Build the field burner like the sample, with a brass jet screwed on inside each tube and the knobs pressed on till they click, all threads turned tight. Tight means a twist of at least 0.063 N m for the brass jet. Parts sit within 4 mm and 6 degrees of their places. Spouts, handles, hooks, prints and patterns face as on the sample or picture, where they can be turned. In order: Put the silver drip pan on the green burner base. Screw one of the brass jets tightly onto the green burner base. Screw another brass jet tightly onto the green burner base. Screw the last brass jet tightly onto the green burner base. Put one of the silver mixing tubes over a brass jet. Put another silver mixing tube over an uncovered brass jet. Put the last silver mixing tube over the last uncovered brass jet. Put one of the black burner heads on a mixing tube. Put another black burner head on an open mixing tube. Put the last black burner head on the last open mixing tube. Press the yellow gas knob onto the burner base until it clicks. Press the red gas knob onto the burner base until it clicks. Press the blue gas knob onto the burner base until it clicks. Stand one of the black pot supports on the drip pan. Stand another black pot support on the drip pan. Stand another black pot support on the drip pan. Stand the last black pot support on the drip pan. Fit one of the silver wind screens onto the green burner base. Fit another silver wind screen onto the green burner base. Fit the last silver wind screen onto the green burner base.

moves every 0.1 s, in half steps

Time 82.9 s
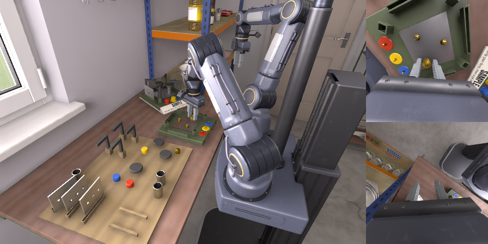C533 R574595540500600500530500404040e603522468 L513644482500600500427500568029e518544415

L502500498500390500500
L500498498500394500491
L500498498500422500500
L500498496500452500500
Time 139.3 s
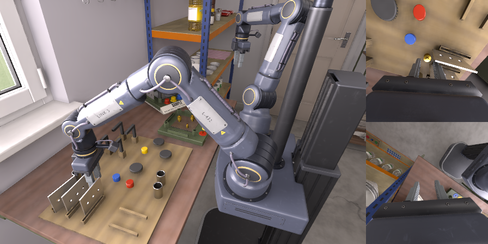C533 R574594540500600500530500404040e603522468 L428644377500600500492500400032e494543372

hold
hold
hold
hold
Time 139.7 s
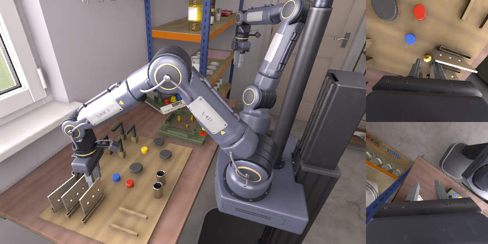C533 R574594540500600500530500404040e603522468 L428644377500600500492500400032e494543372

L502500500
hold
hold
L502498500
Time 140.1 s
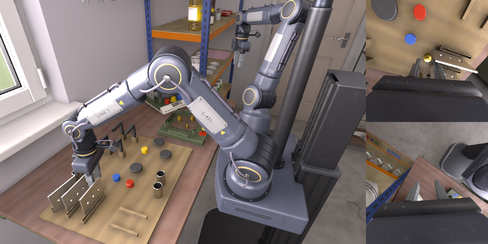C533 R574594540500600500530500404040e603522468 L428644377500600500492500400032e494543372

hold
L502500498
L504510498
L504522498
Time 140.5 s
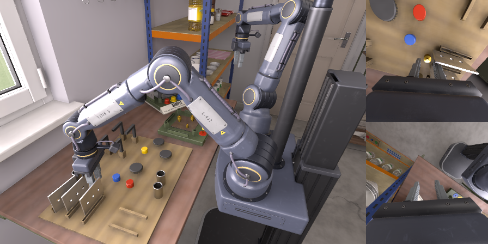C533 R574594540500600500530500404040e603522468 L429646377500600500492500400032e494543372

L504528498
L504530498
L502522498
L502512498
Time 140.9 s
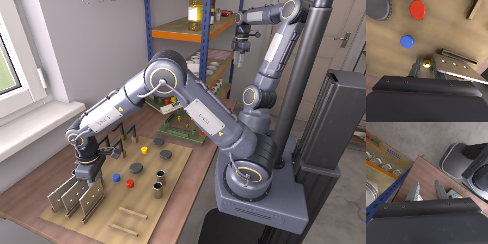C533 R574594540500600500530500404040e603522468 L429651377500600500492500400032e491545372

hold
L502502500
L500500500500498500468
hold
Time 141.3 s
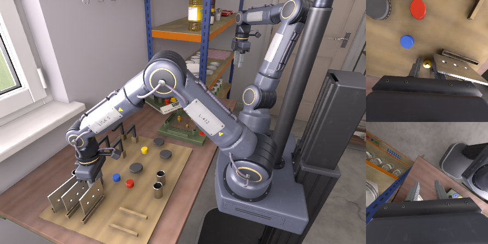C533 R574594540500600500530500404040e603522468 L429652377500600500493500400032e491546372

hold
hold
hold
hold
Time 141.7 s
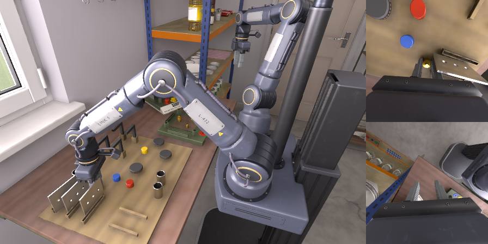C533 R574594540500600500530500404040e603522468 L429652377500600500493500400022e491546372

L502496498
L502482498
L504464500
L510440508500490502500
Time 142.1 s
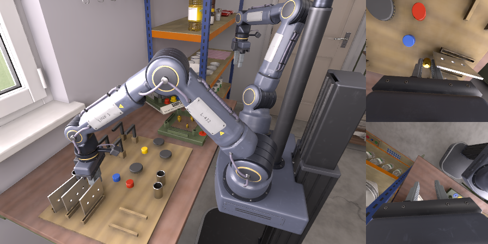C533 R574594539500600500530500404040e603522468 L429647377500600500494500400022e493544372

L519430519500478500500e539466516
L538442540500470500500e545466526
L553466558500470500500
L567484571500470500500
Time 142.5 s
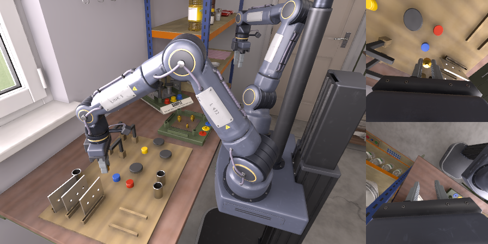C533 R574594540500600500530500404040e603522468 L437637387499600500515500401022e502537376

L569492575500472498500
L574496581500472498500
L574496581500472500500
L574496579500472500500
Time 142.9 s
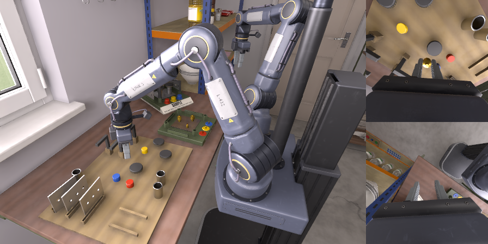C533 R574594540500600500530500404040e603522468 L452636404500600500535500406022e512532384

L571496577500472500500
L573496577500472500500
L571496577502472500500
L571498577502472500500
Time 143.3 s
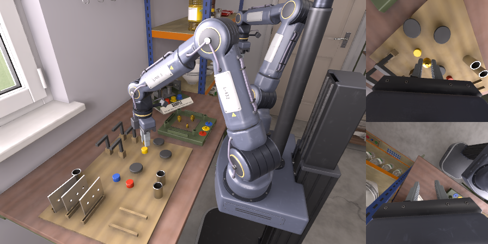C533 R574594540500600500530500404040e603522468 L467635421500600500554500416022e521529391

L574498579500470500500
L571496577500472500500
L571496577502472498500e552502546
L573496577502470498500e554506546
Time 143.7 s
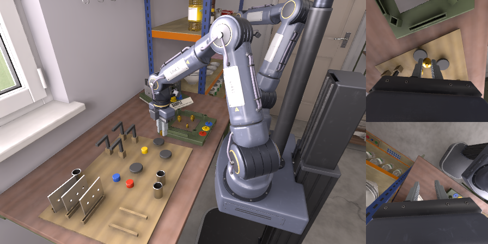C533 R574594540500600500530500404040e603522468 L482635439500600500571500429022e532529401

L574496579500470500500
L571496577500472500500
L571496577502472500500
L571496575502472500500
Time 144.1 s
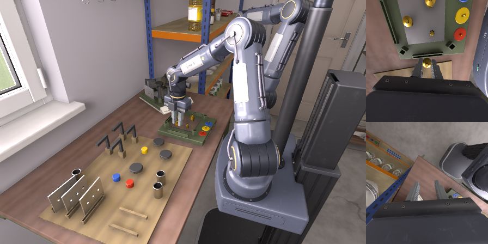C533 R574595540500600500530500404040e603522468 L497635456500600499584500446022e543532410

L565498567500474500500
L550508554500478500500
L536516536502482500500
L519518519502488500500
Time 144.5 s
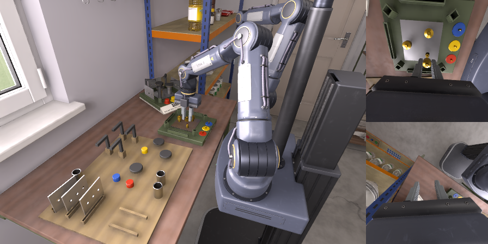C533 R574595540500600500530500404040e603522468 L507637467500600500591500459022e551536417

L506514506500492500500
L502510498
L500508498
L500506498
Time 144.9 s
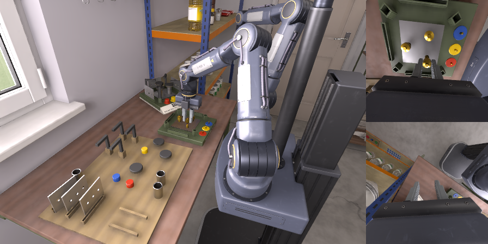C533 R574594540500600500530500404040e603522468 L507639467500600499592500461022e552538419

hold
L500500496
hold
hold
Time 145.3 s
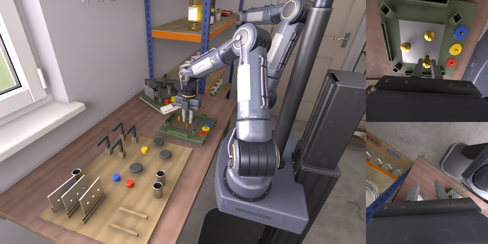C533 R574594540500600500530500404040e603522468 L507640467500600499592500461022e551538419

hold
hold
hold
hold
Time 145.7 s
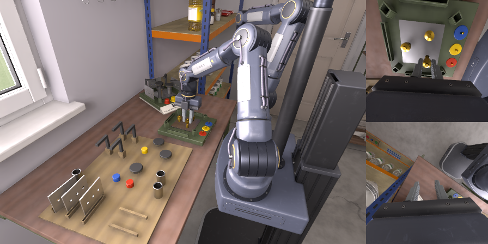C533 R574595540500600500530500404040e603522468 L507640467500600499592500461022e551538419

L500500496
hold
hold
hold
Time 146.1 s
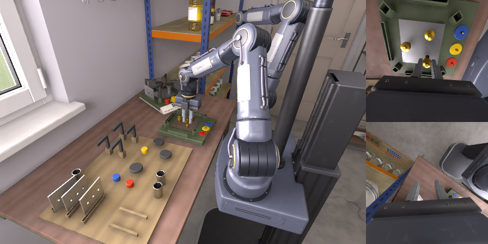C533 R574595540500600500530500404040e603522468 L507640467500600499592500461022e551538419

L500502498502500500500
L500506498
L500510498
L502510498
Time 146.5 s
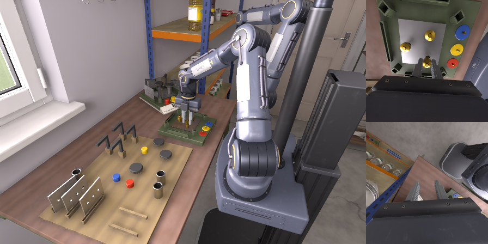C533 R574594540500600500530500404040e603522468 L507642467500600500592500461022e551538420

L502510498
L502508498
L500504498
hold
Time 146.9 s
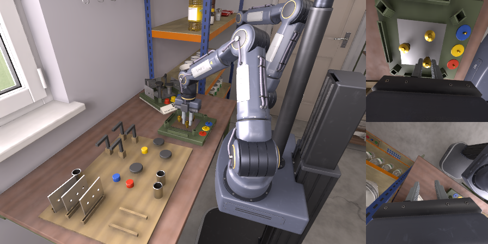C533 R574594540500600500530500404040e603522468 L507643467500600500592500461022e550538420

hold
L500504498500514500500
L500504498500534500500
L500504498500566500500
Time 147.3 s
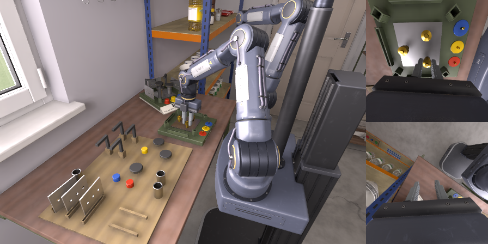C533 R574594540500600500530500404040e603522468 L507643467500600500584500446022e549538420

L500504498500594500500
L500504498500610500500
L500504496500614500500
L500504496500614500500
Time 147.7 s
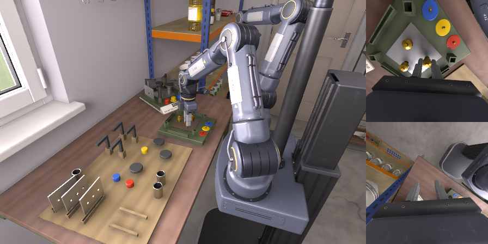C533 R574595540500600500530500404040e603522468 L507643467500600500521500402022e541536415

L500504496500614500500
L500504496500612500500
L500504496500614500500
L500504496500614500500e461504488
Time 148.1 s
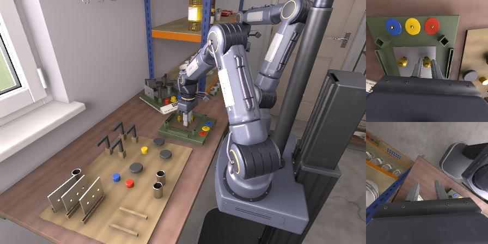C533 R574595540500600500530500404040e603522468 L507643467500600500442500418022e531535411

L500504496498614500500
L500504496498612500500
L500504496500616500500
L500504496500614500500
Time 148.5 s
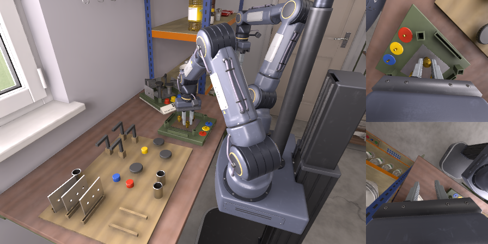C533 R574594540500600500530500404040e603522468 L507643467500600500401500487022e523536407

L500504496500612500500
L500504496500614500500
L500504496500616500500
L500504496500616500500
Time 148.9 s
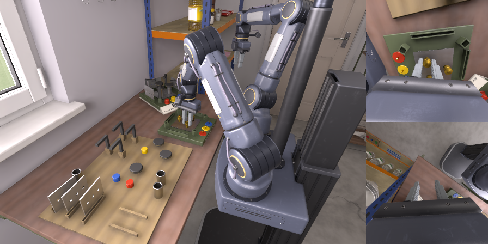C533 R574594540500600500530500404040e603522468 L507643467500600500424500564022e515538404

L500504496500612502500
L500504498500614502500
L500504498500616500500
L500504498500614500500
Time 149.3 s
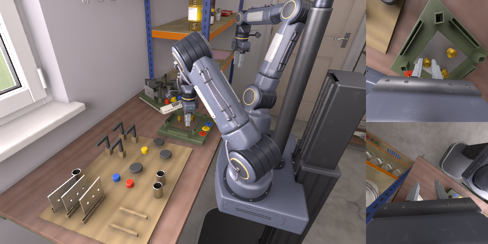C533 R574594540500600500530500404040e603522468 L507643467500600500496500600022e507542401

L500504498500616500500
L500504498500614500500
L500504498500614502500
L500504498500614502500
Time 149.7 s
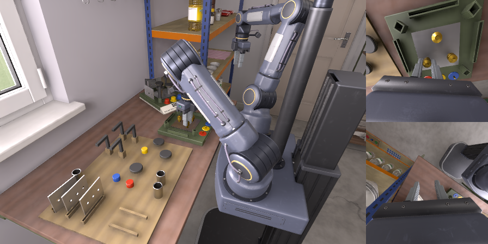C533 R574594540500600500530500404040e603522468 L507643467500600500571500571022e499546399

L500504498500608500500
L500504498500582500500
L500504498500550500510
L500504498500520500508
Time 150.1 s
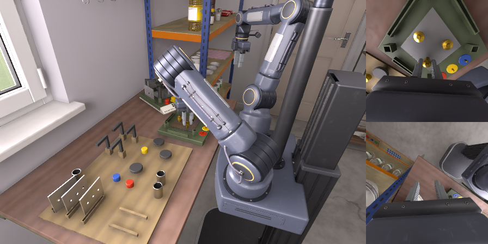C533 R574594540500600500530500404040e603522468 L507643467500600500596500527022e495550397

L500504498500498500500
L500504498500480500500
L500504498500464500500
L500500498500434500500
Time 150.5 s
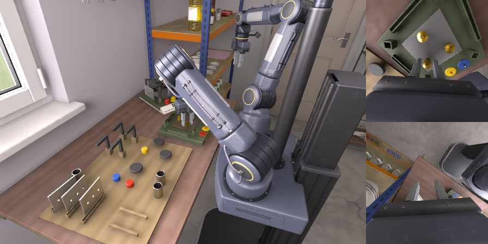C533 R574595540500600500530500404040e603522468 L507644467500600500589500545030e495550398

L502498496500402500500e535472510
L502496498500388500500
L502498498500388500500
L500498498500388500500
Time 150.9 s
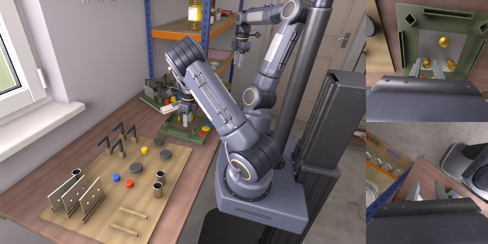C533 R574595540500600500530500404040e603522468 L507644467500600500529500596030e502544400

L500498496500386502500
L502498496500386502500
L502498496500386500500
L500498498502388500500
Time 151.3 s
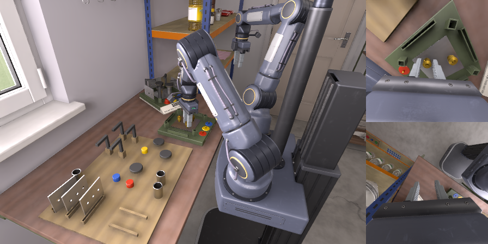C533 R574595540500600500530500404040e603522468 L507643467500600500448500585030e510540403

L500500498500386500500
L502500498500388500500
L502498498500388500500
L502498498500388500500
